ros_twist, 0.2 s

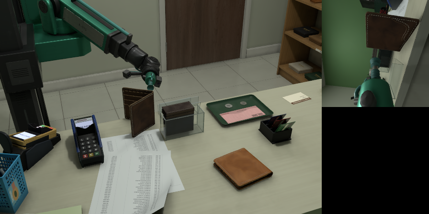R 289 -577 91, -28 -96 4, -35 6 -93, 40. Camera -2 -1644 696, 25 81 -53, 95 -31 -3

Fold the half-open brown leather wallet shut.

twist: {linear: {x: -0.066, y: -0.015, z: -0.015}, angular: {x: -0.16, y: -0.53, z: -0.49}}
gripper: {position: 0.040}
